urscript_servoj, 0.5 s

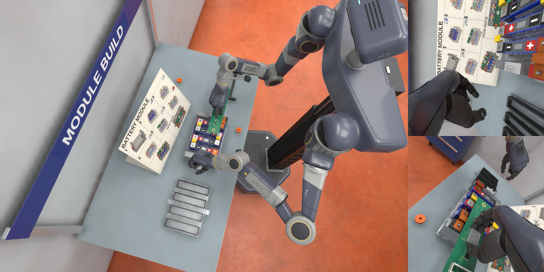R joints 10 14 -21 106 38 -99 -53, 391 -55 157, -1 -1 -100, 23 97 -1, 27, tips 15 29 124, 23 71 125, 6 71 125, -10 43 56, -22 41 51. L joints 74 67 -110 112 20 -47 6, 502 257 182, 43 42 -80, -70 71 0, 13, tips 16 -27 125, 15 -66 125, 6 -43 74, -10 -40 66, -21 -39 60. Torso joints 730. Base. Camera 510 481 1244, -4 -33 -94, -100 -3 5
servoj([0.1826, 0.2397, -0.3693, 1.8466, 0.6716, -1.7258, -0.9206]) # right
rq_move(184) # right
set_thumb([0.015, 0.029, 0.124]) # right
set_index([0.023, 0.071, 0.125]) # right
set_middle([0.006, 0.071, 0.125]) # right
set_ring([-0.010, 0.043, 0.056]) # right
set_little([-0.022, 0.041, 0.051]) # right
servoj([1.2843, 1.1614, -1.9113, 1.9625, 0.3473, -0.8169, 0.1032]) # left
rq_move(221) # left
set_thumb([0.016, -0.027, 0.125]) # left
set_index([0.015, -0.066, 0.125]) # left
set_middle([0.006, -0.043, 0.074]) # left
set_ring([-0.010, -0.040, 0.066]) # left
set_little([-0.021, -0.039, 0.060]) # left
set_torso([0.730])
set_base([0.000, 0.000, 0.0000])

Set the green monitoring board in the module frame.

servoj([-0.0887, 0.4791, -0.4607, 1.5388, 0.6446, -1.4667, -0.6788]) # right
rq_move(223) # right
set_thumb([0.017, 0.048, 0.118]) # right
set_index([0.023, 0.062, 0.123]) # right
set_middle([0.006, 0.062, 0.122]) # right
set_ring([-0.010, 0.044, 0.055]) # right
set_little([-0.021, 0.041, 0.051]) # right
servoj([1.2862, 1.1611, -1.9121, 1.9648, 0.3462, -0.8172, 0.1035]) # left
rq_move(220) # left
set_thumb([0.015, -0.027, 0.125]) # left
set_base([0.000, 0.000, 0.0001])
